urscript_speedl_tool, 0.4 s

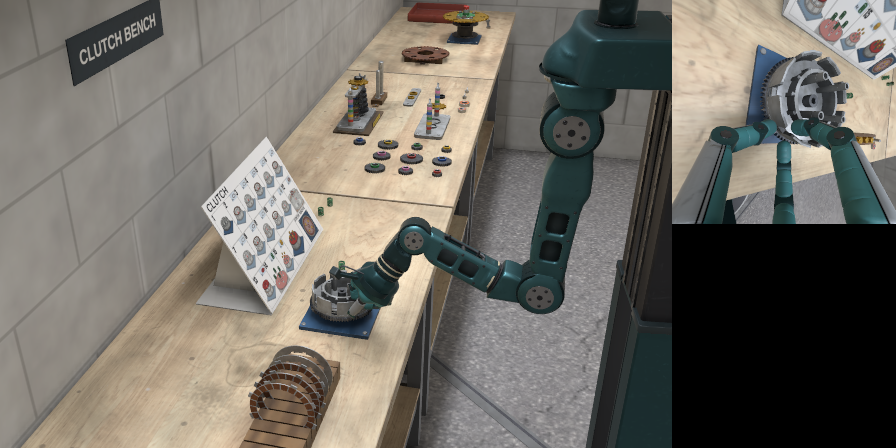R 35 977 1459, -30 79 54, 56 -31 77, 22, tips 0 -19 153, 16 9 153, -17 10 153. Base. Camera 1905, -1 47 88, 100 2 0

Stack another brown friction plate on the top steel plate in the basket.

speedl(in_tool([0.022, -0.055, -0.104, 0.05, -0.05, -0.08]), a=5)
rq_move(217)
set_thumb([0.000, 0.000, 0.000])
set_index([0.000, 0.000, 0.000])
set_middle([0.000, 0.000, 0.000])
set_base([0.000, 0.000, 0.000])
